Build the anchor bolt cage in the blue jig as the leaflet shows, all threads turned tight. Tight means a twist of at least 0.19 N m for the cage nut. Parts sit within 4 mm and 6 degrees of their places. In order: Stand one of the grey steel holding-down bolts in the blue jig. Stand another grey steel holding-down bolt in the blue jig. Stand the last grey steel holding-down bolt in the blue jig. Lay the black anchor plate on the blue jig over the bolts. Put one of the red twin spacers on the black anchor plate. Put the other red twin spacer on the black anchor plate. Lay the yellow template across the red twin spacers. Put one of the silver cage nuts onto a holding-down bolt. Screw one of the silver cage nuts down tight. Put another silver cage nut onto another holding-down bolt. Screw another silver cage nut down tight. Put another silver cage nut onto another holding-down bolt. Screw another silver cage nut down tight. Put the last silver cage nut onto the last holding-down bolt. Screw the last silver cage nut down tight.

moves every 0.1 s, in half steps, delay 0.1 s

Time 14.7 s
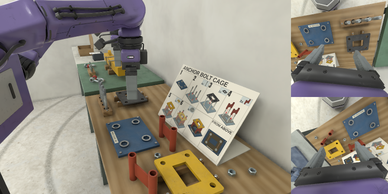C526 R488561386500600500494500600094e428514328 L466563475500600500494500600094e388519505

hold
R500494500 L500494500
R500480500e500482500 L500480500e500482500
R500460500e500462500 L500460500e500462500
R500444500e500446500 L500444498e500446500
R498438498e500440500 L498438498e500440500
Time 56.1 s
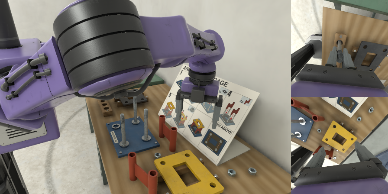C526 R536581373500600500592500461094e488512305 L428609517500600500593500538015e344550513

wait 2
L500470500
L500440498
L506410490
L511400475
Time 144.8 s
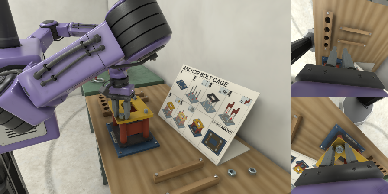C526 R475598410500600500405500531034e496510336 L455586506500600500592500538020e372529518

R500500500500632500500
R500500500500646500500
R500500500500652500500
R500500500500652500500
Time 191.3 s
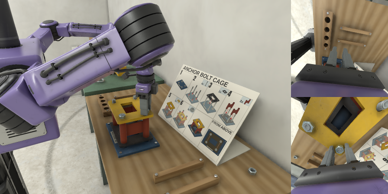C526 R498598420500600500519500598034e498514341 L455586506500600500592500538020e372529518

R500500498500338500500
R500500500500346500500
R500500500500388500500
R500500500500434500500
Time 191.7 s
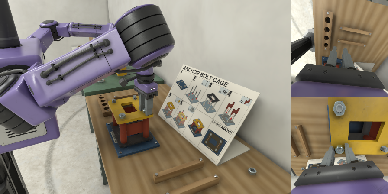C526 R498598419500600500433500574034e498514341 L455586506500600500592500538020e372529518

hold
hold
hold
hold
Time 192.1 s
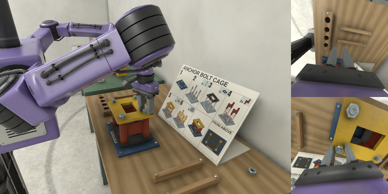C526 R498598419500600500424500565034e498514341 L455586506500600500592500538020e372529518

R500498500500546500466
R500498500500592500500
R500500500500632500500
R500500500500646500500
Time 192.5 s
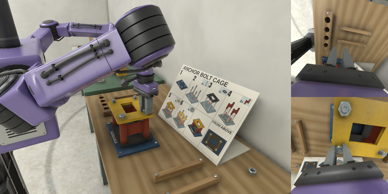C526 R498598419500600500444500583023e498514341 L455586506500600500592500538020e372529518

R500500500500652500500
R500500500500654500500e496492502
R500500498500654500500
R500500498500654500500
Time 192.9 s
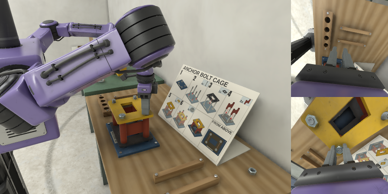C526 R498599420500600500522500598023e498514341 L455586506500600500592500538020e372529518

R500500498498654500500
R500498498498654500500
R500498498498654500500
R500498498500652500500
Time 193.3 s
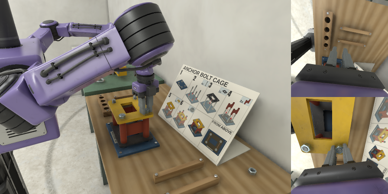C526 R498599420500600500591500541023e498513341 L455586506500600500592500538020e372529518

R500498498500652500500
R500498498500654500500
R500498498500654500500
R498498498500654500500
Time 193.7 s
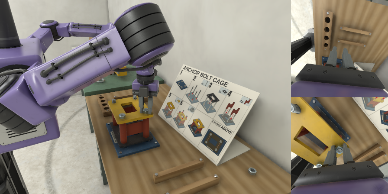C526 R498599420500600500595500470023e498514341 L455586506500600500592500538020e372529518

R498498498500654500500
R498498498500654500500e496492504
R498498498500654500500
R498498498500654500500
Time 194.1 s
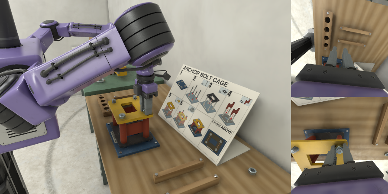C526 R498599420500600500542500409023e498513341 L455586506500600500592500538020e372529518

R498498500498652500500
R498498500498648500500
R500498500500626500500
R498498498500602500500
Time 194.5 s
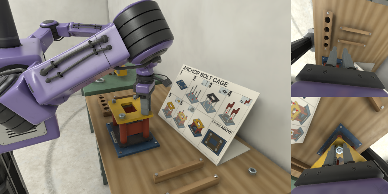C526 R498599420500600500455500410023e497512342 L455586506500600500592500538020e372529518

R498498498500580500500
R498498500500570500500
R498498500500566500500
R498498500500564500500
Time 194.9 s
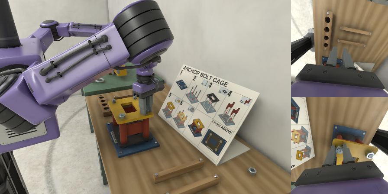C526 R498599419500600500423500436023e497512342 L455586506500600500592500538020e372529518

R498498500500564500500
R500498500500564500500
R500498500500564500500
R498498500500564500500
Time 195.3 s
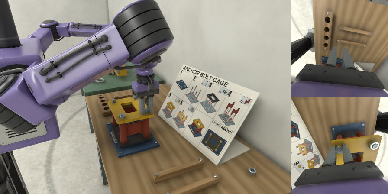C526 R498599419500600500406500467023e497512342 L455586506500600500592500538020e372529518

R498498500500564500500
R498498500500562500500
R500500500500496500500
hold
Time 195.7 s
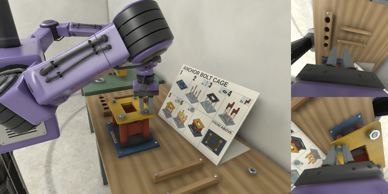C526 R498599419500600500400500494023e497512342 L455586506500600500592500538020e372529518

hold
hold
hold
R500500500500496500515
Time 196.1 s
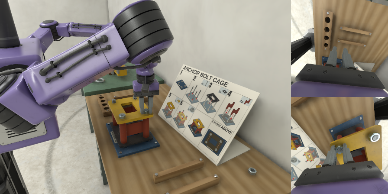C526 R498599419500600500402500482023e497513341 L455586506500600500592500538020e372529518

hold
hold
hold
hold
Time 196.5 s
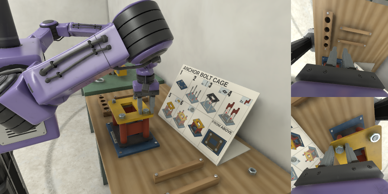C526 R498599419500600500402500482038e497513341 L455586506500600500592500538020e372529518

hold
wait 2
Re504508498
R498500500e514528489
Re523550481
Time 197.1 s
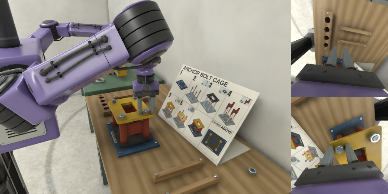C526 R498599419500600500402500481038e498514341 L455586506500600500592500538020e372529518

Re529570479
Re529578477
Re525578481
hold
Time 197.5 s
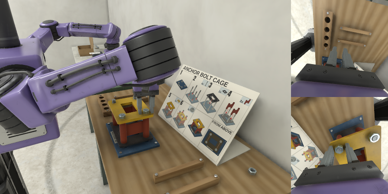C526 R498599419500600500402500481038e502525338 L455586506500600500592500538020e372529518

hold
hold
hold
hold
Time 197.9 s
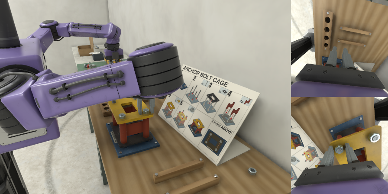C526 R498599419500600500402500481038e503528337 L455586506500600500592500538020e372529518

R500472500
R500444496
R499428484500494500500
R498436464500482500500
R499470430500454500500
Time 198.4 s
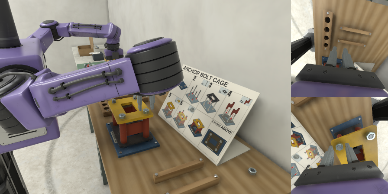C526 R498591418500600500402500480038e502524334 L455586506500600500592500538020e372529518

R499508398500426500500
R498538370500402500500
R497554356500388500500
R495558350498380500500
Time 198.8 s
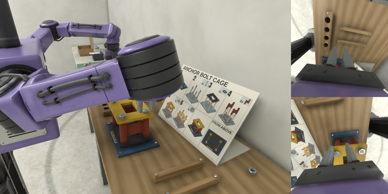C526 R498592403500600501417500444038e499525317 L455586506500600500592500538020e372529518

R493562348498378500500
R493562346498376500500
R495562346498376500500
R495562346498376500500
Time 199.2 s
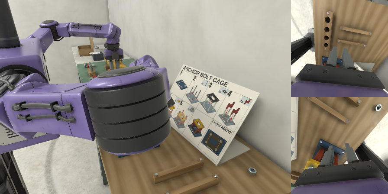C526 R498601379500600500468500405038e489533294 L455586506500600500592500538020e372529518

R493562348498376500500
R493564348500376500500e344628383
R493564350500378500500
R493562352498382500500
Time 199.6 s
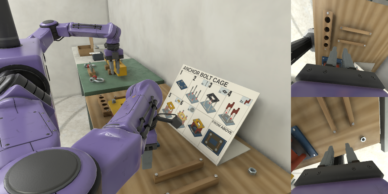C526 R497611356500600501534501406038e467551274 L455586506500600500592500538020e372529518

R493556360496392498500
R495544386496412498500
R498532416496438498500
R500518448496462498500
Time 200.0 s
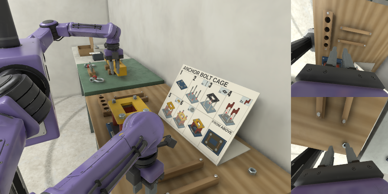C526 R496619337500600502576501435038e448559268 L455586506500600500592500538020e372529518

R501510474
hold
hold
hold
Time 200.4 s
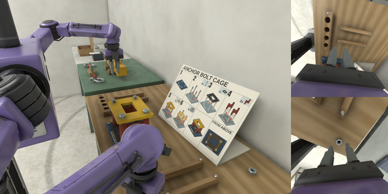C526 R496621331500600500586500449038e442559267 L455586506500600500592500538020e372529518

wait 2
R500518500500506500500
R500538502500512500500
R498556502500516500500
R498562502500514500500
